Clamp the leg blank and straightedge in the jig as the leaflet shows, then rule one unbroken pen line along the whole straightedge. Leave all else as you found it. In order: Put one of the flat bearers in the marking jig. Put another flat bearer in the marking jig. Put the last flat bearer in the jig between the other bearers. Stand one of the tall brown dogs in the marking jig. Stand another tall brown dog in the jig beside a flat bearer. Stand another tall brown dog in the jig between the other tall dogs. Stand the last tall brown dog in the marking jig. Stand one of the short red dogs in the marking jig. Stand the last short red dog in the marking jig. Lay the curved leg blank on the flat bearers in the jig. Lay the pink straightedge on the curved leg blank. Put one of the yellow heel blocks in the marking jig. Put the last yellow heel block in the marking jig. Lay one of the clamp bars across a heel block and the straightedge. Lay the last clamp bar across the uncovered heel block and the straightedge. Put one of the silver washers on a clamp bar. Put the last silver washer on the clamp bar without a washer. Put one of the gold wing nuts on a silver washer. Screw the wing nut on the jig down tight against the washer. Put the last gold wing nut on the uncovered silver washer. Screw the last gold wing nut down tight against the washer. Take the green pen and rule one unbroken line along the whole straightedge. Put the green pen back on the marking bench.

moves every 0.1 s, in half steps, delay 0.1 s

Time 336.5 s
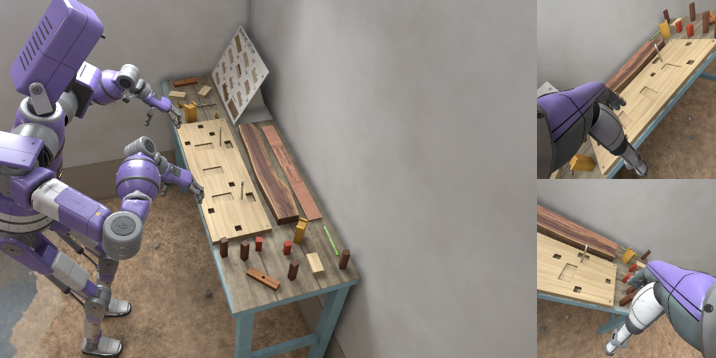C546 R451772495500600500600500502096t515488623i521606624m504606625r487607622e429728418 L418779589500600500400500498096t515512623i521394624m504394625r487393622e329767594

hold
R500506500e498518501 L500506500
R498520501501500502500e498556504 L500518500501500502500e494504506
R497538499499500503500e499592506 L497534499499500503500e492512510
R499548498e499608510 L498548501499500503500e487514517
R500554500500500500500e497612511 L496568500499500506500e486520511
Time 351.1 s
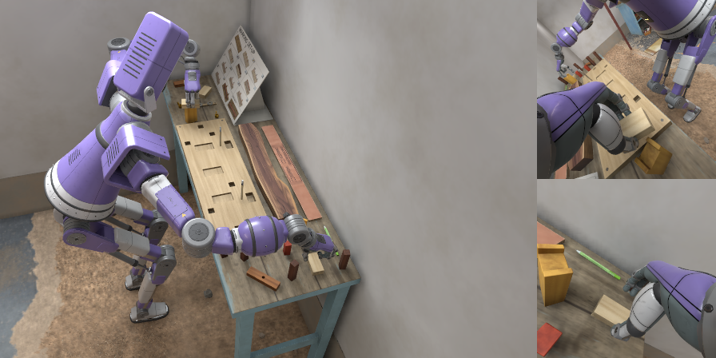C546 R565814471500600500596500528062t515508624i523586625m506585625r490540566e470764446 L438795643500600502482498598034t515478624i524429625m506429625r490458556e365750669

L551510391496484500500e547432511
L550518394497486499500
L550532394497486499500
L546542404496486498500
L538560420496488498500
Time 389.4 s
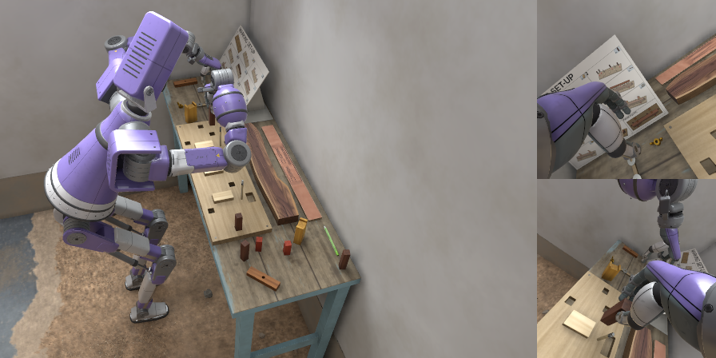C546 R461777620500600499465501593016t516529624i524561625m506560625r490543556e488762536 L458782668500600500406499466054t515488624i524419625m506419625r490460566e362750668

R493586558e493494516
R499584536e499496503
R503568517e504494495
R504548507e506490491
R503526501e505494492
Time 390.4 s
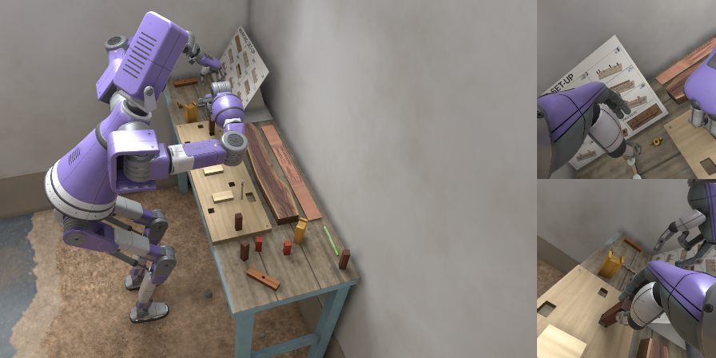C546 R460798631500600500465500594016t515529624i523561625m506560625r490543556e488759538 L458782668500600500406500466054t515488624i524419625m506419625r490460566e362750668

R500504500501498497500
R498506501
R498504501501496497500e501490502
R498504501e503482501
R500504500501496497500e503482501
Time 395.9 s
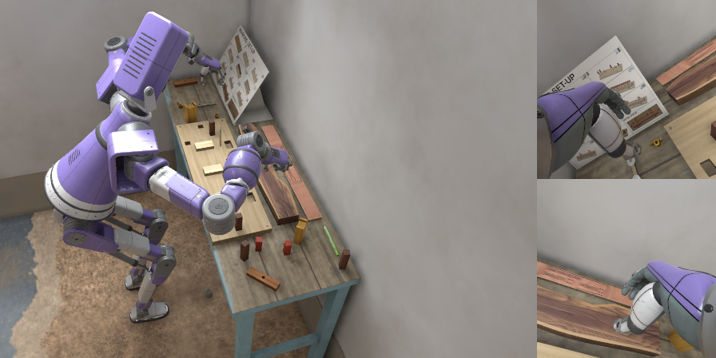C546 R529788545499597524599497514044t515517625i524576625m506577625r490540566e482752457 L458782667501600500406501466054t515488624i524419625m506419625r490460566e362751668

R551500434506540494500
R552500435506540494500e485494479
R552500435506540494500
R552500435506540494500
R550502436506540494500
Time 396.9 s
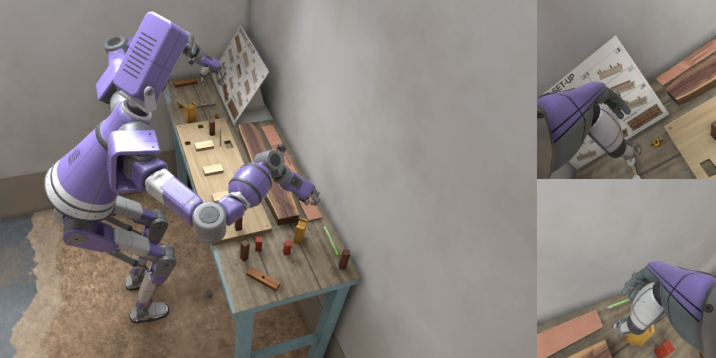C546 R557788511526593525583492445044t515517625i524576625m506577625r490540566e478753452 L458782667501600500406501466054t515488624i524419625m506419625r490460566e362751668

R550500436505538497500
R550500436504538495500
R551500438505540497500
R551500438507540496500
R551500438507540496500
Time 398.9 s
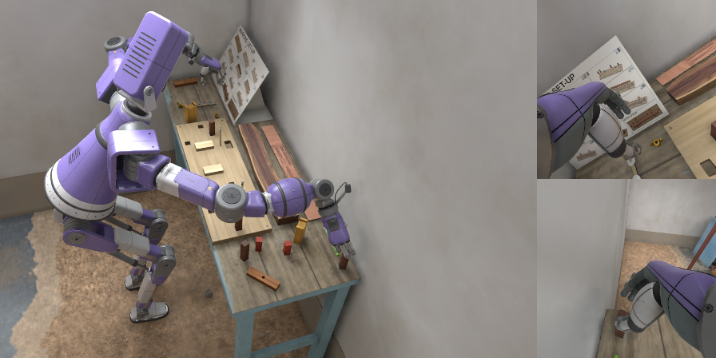C546 R589799471545589504509500400034t515522625i524571625m506572625r490540566e492756475 L458782668501600500406501466054t515488624i524419625m506419625r490460566e362751668

R502540499t500501500i500499500m500499500
R500542500500502500500
R500536500
R500526500t500499500
R500516500
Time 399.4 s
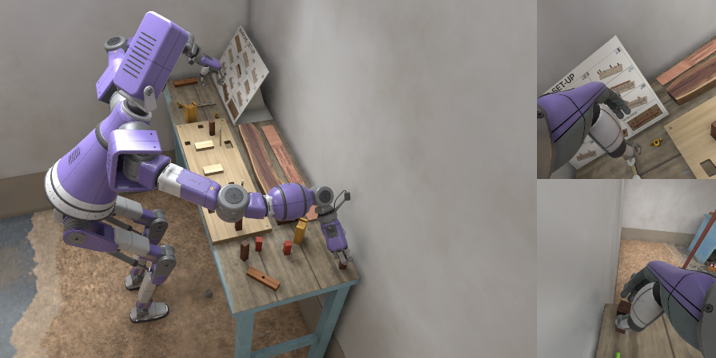C546 R589808471545589503506500400032t515523625i524570625m506571625r490540566e492760478 L458782667501600500406501466054t515488624i524419625m506419625r490460566e362751668

hold
R500500500
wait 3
Rt500506500i500495500m500495500
hold
Rt500505500i500495500m500495500
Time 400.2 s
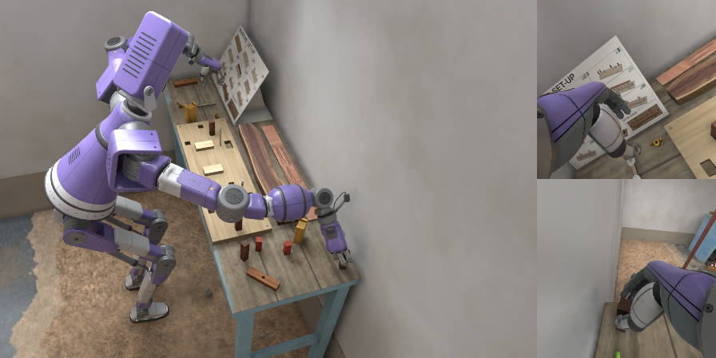C546 R589809471545589503506500400026t515526625i524567625m506568626r490540566e492761478 L458782667501600500406501466054t515488624i524419625m506419625r490460566e362751668

Rt500505500i500495500m500495500
Rt500505500i500495500m500495500
Rt500500499i500499500m500497500
Rt501510497i499496499m500496498r500500499
Rt502519494i499493497m500493496r500500497
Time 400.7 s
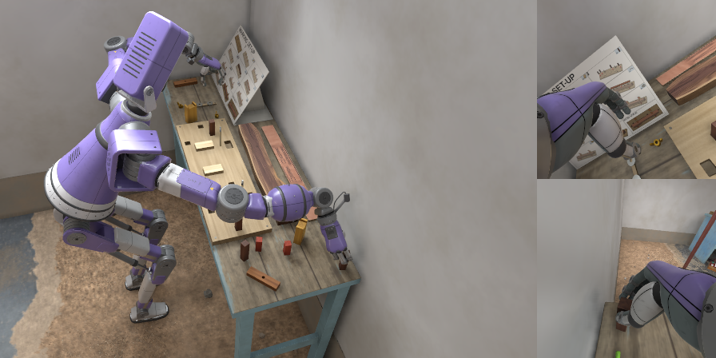C546 R589809471545589503506500400020t515528625i524563626m506563626r490540566e492761478 L458782667501600500406501466054t515488624i524419625m506419625r490460566e362751668

Rt502525491i498489496m499490495
Rt502523492r500500497
Rr500500497
Ri499488496
Rr500500497
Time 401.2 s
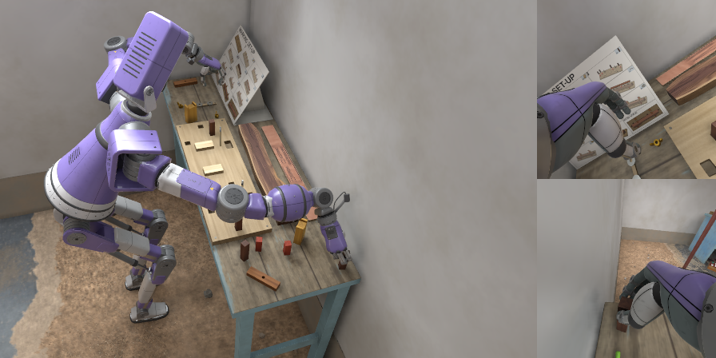C546 R589809471545589503506500400017t515531624i523563625m506563625r490540561e492761478 L458782667501600500406501466054t515488624i524419625m506419625r490460566e362751668

hold
Rr500501497
R500490500
R500474500
R498450501r500501499
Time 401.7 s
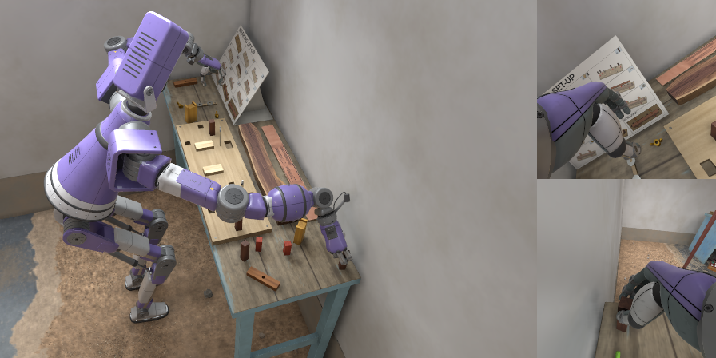C546 R589808471545589503506500400017t515531624i524563625m506563625r490541557e492760477 L458782667501600500406501466054t515488624i524419625m506419625r490460566e362751668

R495428503500496500500
R491406508500490500500e493458466
R484396512500484500500r500501499e488454458 L500500500
R474398518500476500500
R466416525500468500500
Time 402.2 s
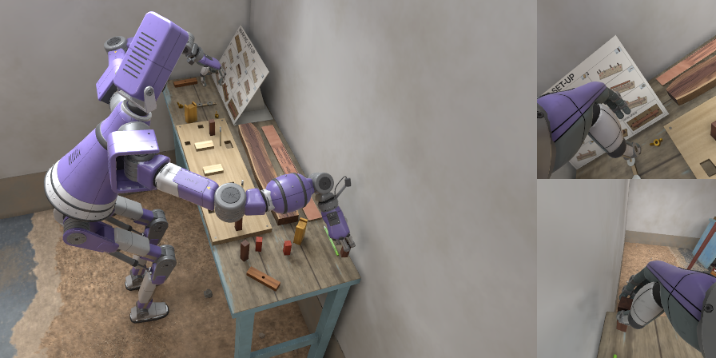C546 R587786473545589506515499401017t515531624i524563625m506563625r490543556e489751468 L458782667501600500406501466054t515488624i524419625m506419625r490460566e362751668

R462440530500462500500
R461462531500460500500
R459480532501458502500
R459492532501460502500
R461498531501460502500
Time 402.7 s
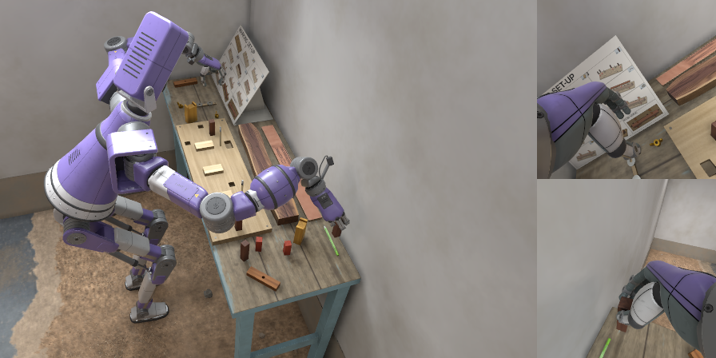C546 R576774482541589521547499412017t515531624i524563625m506563625r490543556e481749454 L458782667501600500406501466054t515488624i524419625m506419625r490460566e362751668

R462500533500460500500
R461500531500460500500
R459500532501460502500
R462500533503460501500e470494469
R462502533501460502500e472494473
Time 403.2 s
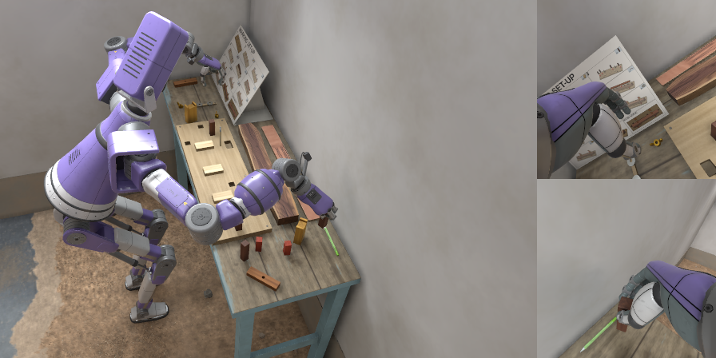C546 R566774491531589533575499434017t515531624i524563625m506563625r490543556e472749445 L458782667501600500406501466054t515488624i524419625m506419625r490460566e362751668

R463500532500460500500e474496476
R462500533500460500500e475496478
R460498534500458500500
R460500534501458502500
R463500532501460502500
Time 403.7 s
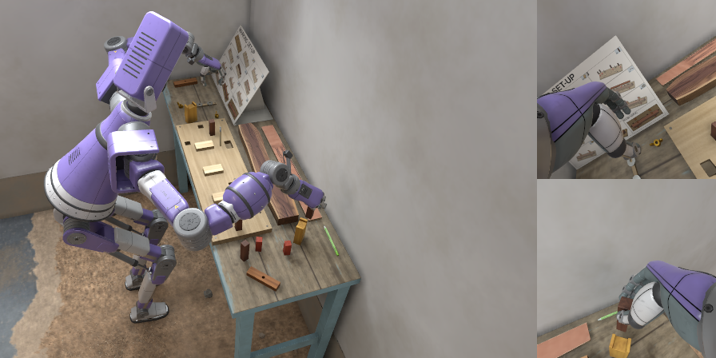C546 R555774500517589542593499464017t515531624i524563625m506563625r490543556e466748440 L458782667501600500406501466054t515488624i524419625m506419625r490460566e362751668

R462500533503460501500
R462498533502460499500
R461500536500460500500
R463500535500460500500
R463500535501460502500
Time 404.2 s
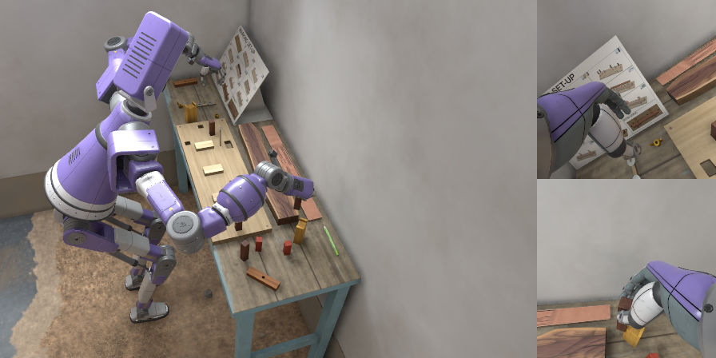C546 R545774509501589545600499499017t515531624i524563625m506563625r490543556e464748438 L458782667501600500406501466054t515488624i524419625m506419625r490460566e362751668

R462500533500460500500
R461500536500460500500
R461500536500460500500
R461500536501460502500
R461500536501460502500
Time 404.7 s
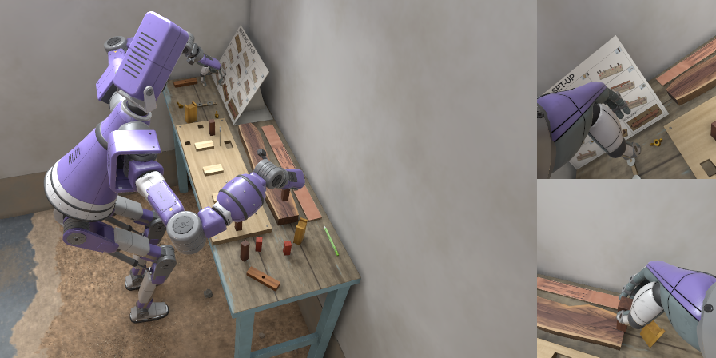C546 R534774518485589543594499534017t515531624i524563625m506563625r490543556e465749439 L458782667501600500406501466054t515488624i524419625m506419625r490460566e362751668

R461500536500460500500
R461500536500460500500
R461500536500460500500e518502515
R462500537501460502500e524502520
R462500537500460500500e525500522
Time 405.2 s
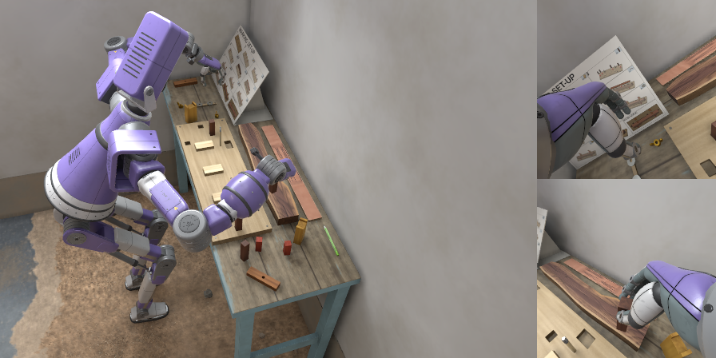C546 R524774527471589535576499565017t515531624i524563625m506563625r490543556e469750443 L458782667501600500406501466054t515488624i524419625m506419625r490460566e362751668

R460500538500458500500
R459498537500460500500
R461500536499460503500
R461500536500460500500
R462500537500460500500
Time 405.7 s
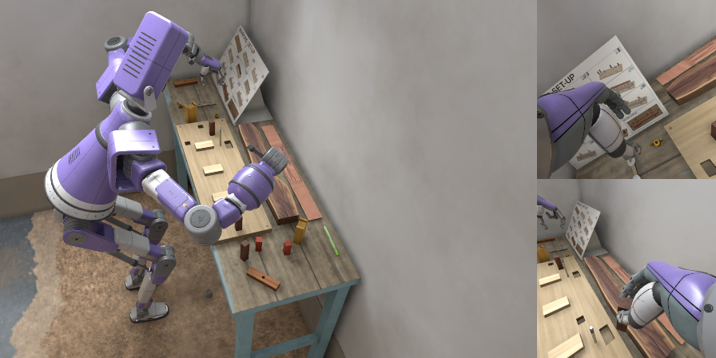C546 R513774536460589522548500588017t515531624i524563625m506563625r490543556e476751450 L458782667501600500406501466054t515488624i524419625m506419625r490460566e362751668

R459500540500460500500
R459500540500460500500
R459500537500460500500
R459500537501460502500e530504545
R459502537501462502500e528502546
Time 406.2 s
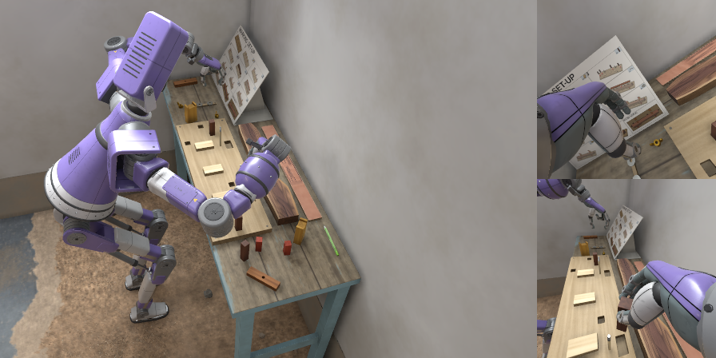C546 R502775545455589507514499599017t515531624i524563625m506563625r490543556e484753460 L458782667501600500406501466054t515488624i524419625m506419625r490460566e362751668

R457510538500460500500e529506550
R457520538500460500500e527510552
R459536537500462500500
R461560536500462500500
R468578529500468500500
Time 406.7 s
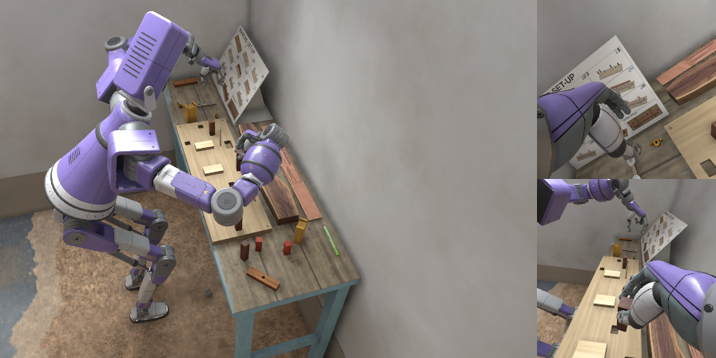C546 R492780554455589491479499598017t515531624i524563625m506563625r490543556e491757472 L458782668501600500406501466054t515488624i524419625m506419625r490460566e362751668

R478584521500478500500
R489572509500490500500
R495554503e498520504
R500530500e499506498
R500514500
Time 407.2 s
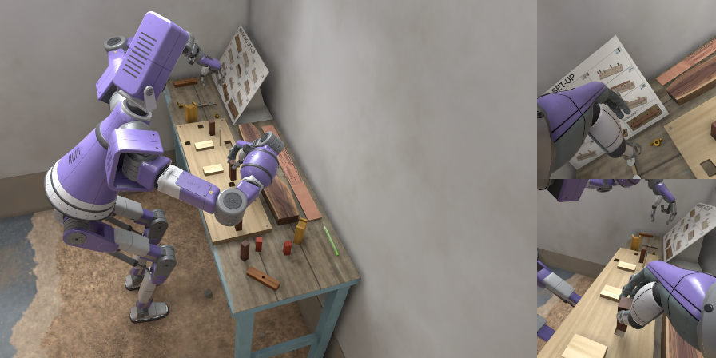C546 R488798558457589485466499594017t515531624i524563625m506563625r490543556e491764476 L458782667501600500406501466054t515488624i524419625m506419625r490460566e362751668

hold
hold
hold
R499502498
R499506498
R498510497
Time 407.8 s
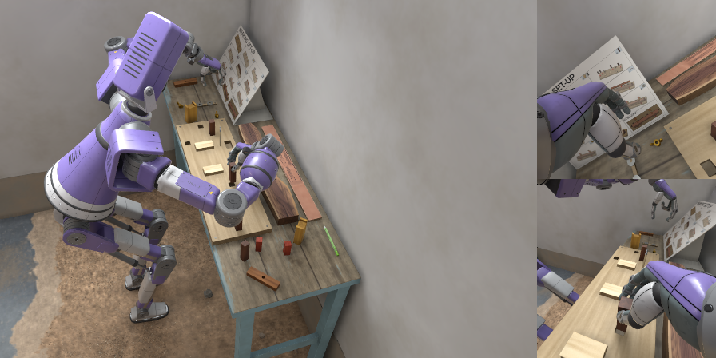C546 R488799558457589485466499594017t515531624i524563625m506563625r490543556e491765476 L458782667501600500406501466054t515488624i524419625m506419625r490460566e362751668

R498510497i498487496m500490496
R498510497
R499510498
R500512500
R500512500
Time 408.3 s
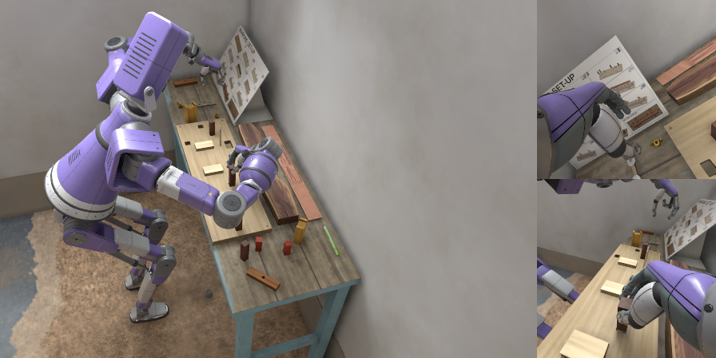C546 R487802557457589485466499594016t515531624i524562625m506563625r490543556e490766475 L458782667501600500406501466054t515488624i524419625m506419625r490460566e362751668

R500512500
R500510500
R500510500
R500512500
R500512500
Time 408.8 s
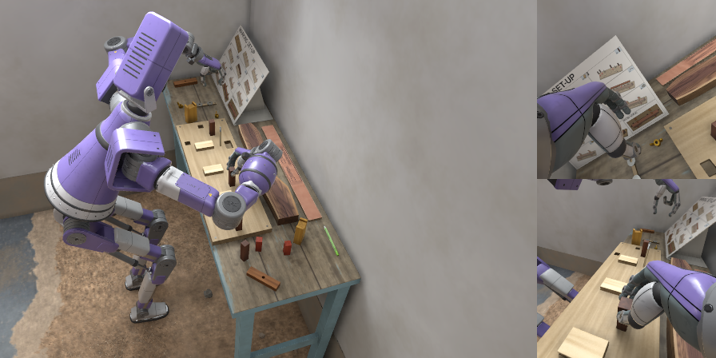C546 R487805557457589485466499594016t515531624i524562625m506563625r490543556e490767475 L458782668501600500406501466054t515488624i524419625m506419625r490460566e362751668

R500512500
R500512500
R500512500
R500508500
hold
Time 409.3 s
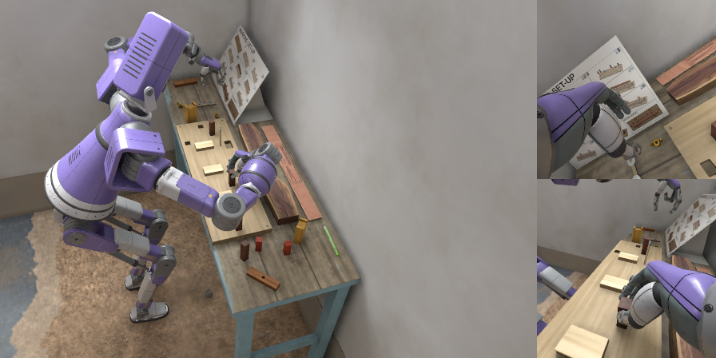C546 R487808557457589485466499594016t515531624i524562625m506563625r490543556e489768475 L458782667501600500406501466054t515488624i524419625m506419625r490460566e362751668

hold
R500500500t502517495i498491497m500492497 L494500518
Rt501506499i499497499m500497499 L485500537
R500498500t500499500i500501500m500501500 L476500564501500502500
R500496500t500499500 L472498581
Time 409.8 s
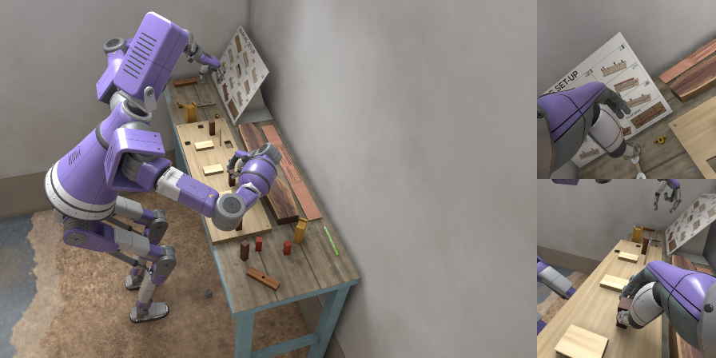C546 R487807557457589485466499594019t515529625i524563625m506564625r490543556e489768475 L455782675500600500406500466054t515488624i524419625m506419625r490460566e360754667

R500482500t500499500i500502500m500502500 L469498587
R500464500t500498500i500502500m500502500 L469498583
R501438497t500495500i500506500m500505500r500499502 L476500564
R503422489502504499500t500490500i500510500m500510500r500499505e503462486 L484500543501500502500
R508422463500514496500t501491500i500510500m500509500r500499505 L492500521
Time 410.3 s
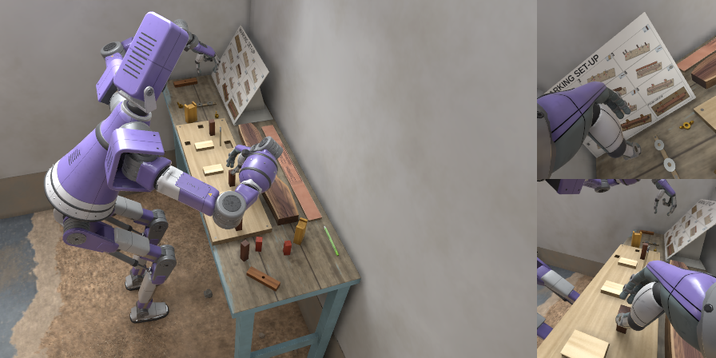C546 R488796556457589486467499594032t514523625i524570626m506570625r490542558e490763474 L449781693500600500406500466054t515488624i524419625m506419625r490460566e358756666

R512442436496524490500i500506500m500506500r500499506
R516466415496532486500r500499505 L500500500500500500500
R518486407498536485500r500499504
R517498405498536485500
R518500407496534486500r500500501
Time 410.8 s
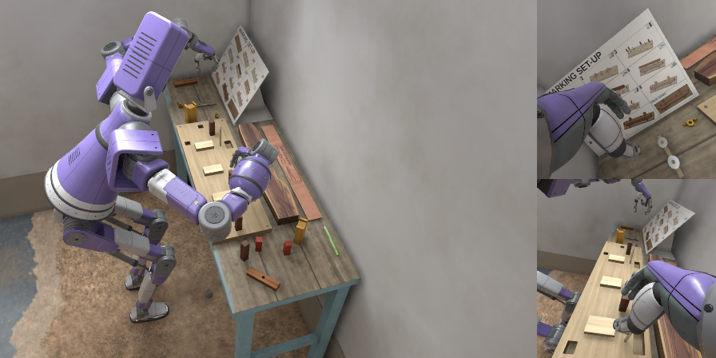C546 R492788536465594495494503600044t515518625i524576626m506576625r490540565e478756451 L449781694500600500406500466054t515488624i524419625m506419625r490460566e358756666

R519498404495534484500
R518500407495534484500
R518500407495536484500
R518500407496536486500
R517500405498536485500
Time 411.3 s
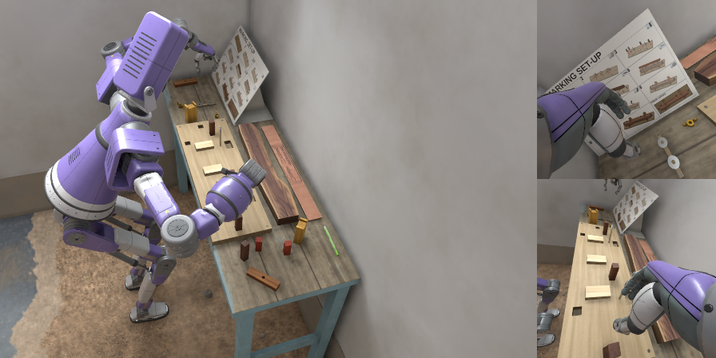C546 R496788512478597500526506596044t515518625i524576626m506576625r490540566e455748433 L449781694500600500406500466054t515488624i524419625m506419625r490460566e358756666

R517500405497536483500
R516500408495536484500e411472470
R519500409495536484500e416478479
R518500407497536483500e418480485
R516504408495534484500
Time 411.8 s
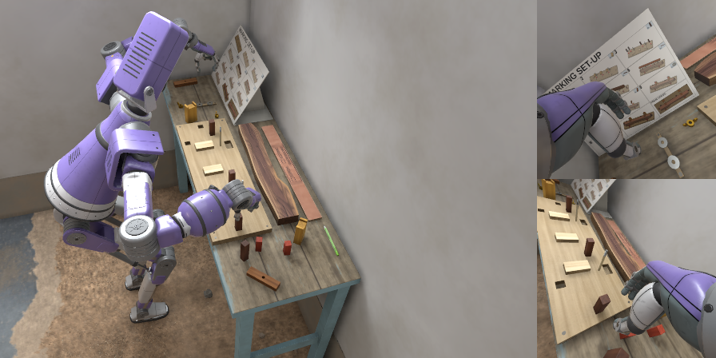C546 R501788488493600502556503583044t515518625i524576626m506576625r490540566e431740426 L449782694500600500406500466054t515488624i524419625m506419625r490460566e358756666

R514520423497528488500
R510540444496522490500
R506544468
R503536486499506498500
R501520497
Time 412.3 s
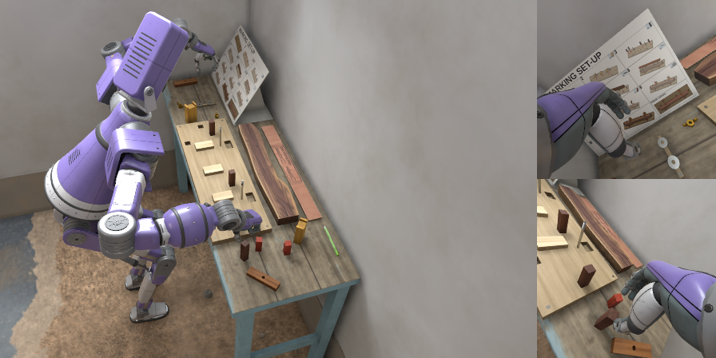C546 R504796475500600501569500572044t515518625i524576626m506576625r490540566e423737425 L449781694500600500406500466054t515488624i524419625m506419625r490460566e358756666

R500508500
hold
hold
R501514502499504498500t500501500i500498500m500498500
R501530502499506498500t500507499i500496499m500497499
R499542503500508500500t500503500i500498500m500498500
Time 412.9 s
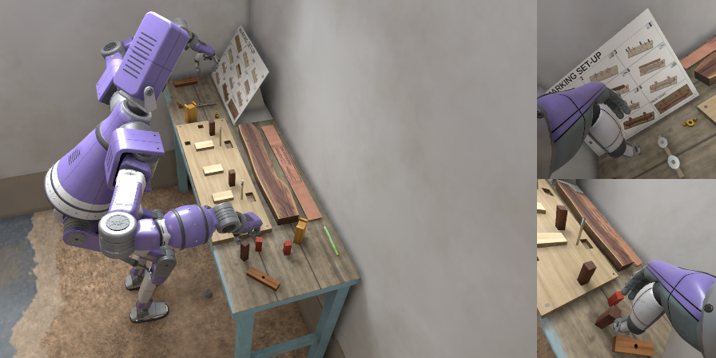C546 R504799475500600500571499570042t515518625i524575625m506575625r490540566e423737425 L449781694500600500406500466054t515488624i524419625m506419625r490460566e358756666

R498546501500506500500t500504500i500498500m500498500
R500542500t500511498i499494499m500494499r500500498
R500532500t500502500i500499500m500499500r500500501
R500516500t500497500i500500501m500500501r500500501
R500506500m500501501
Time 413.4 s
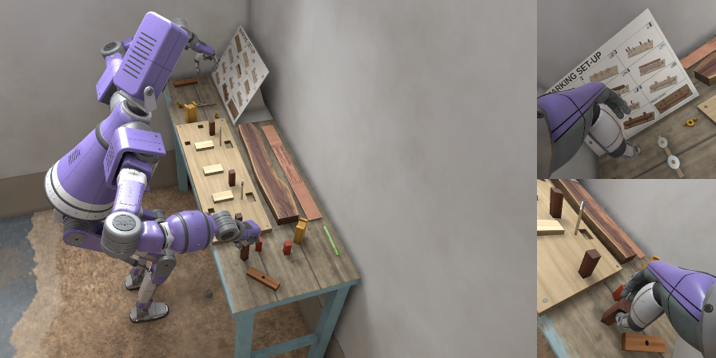C546 R504808475500600500573500568029t515527624i523571625m506571625r490540566e425737425 L449781694500600500406500466054t515488624i524419625m506419625r490460566e358756666

R500500500500502500500
hold
hold
Rt500502500i500495499m500497499
Rt500504500i500493499m500494499
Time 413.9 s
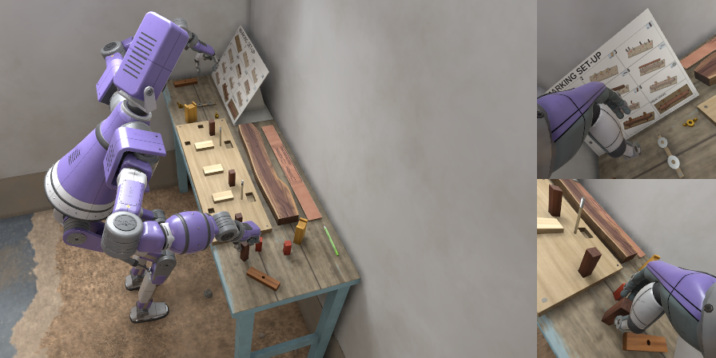C546 R504809475500600500574499568033t515523624i524570626m506571625r490540566e425737425 L449781694500600500406500466054t515488624i524419625m506419625r490460566e358756666

Rm500495500
Rt500504500i500496500m500496500
Rt500503500i500496500m500496500
Rt500503500i500496500m500495500
Rt500503500i500496500m500496500
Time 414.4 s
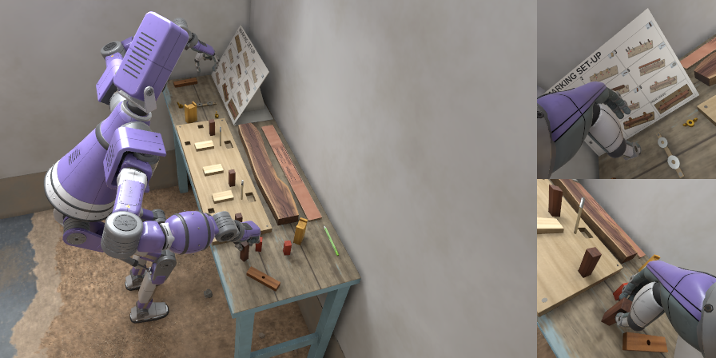C546 R504809475500600500574499568020t515527624i524562625m506563625r490540566e425737425 L449781694500600500406500466054t515488624i524419625m506419625r490460566e358756666

Rt499500500i500501500m500501500
Rt500509498i499497499m500497499r500500499
Rt501517495i499493498m499493497r500500497
Rt502522492i498489496m499489495
Rt502520493r500500497
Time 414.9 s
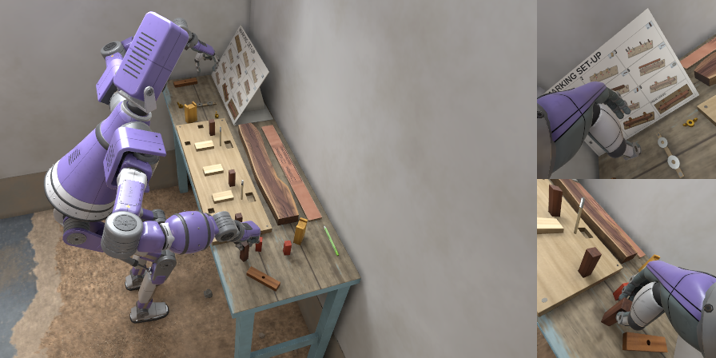C546 R504809475500600500574499568017t515530624i523562625m506562625r490541564e425737425 L449781694500600500406500466054t515488624i524419625m506419625r490460566e358756666

Rt502521493i498488496m500489495r500500497
Rr500500497
Rr500500497
R500498500r500501497
R500482500
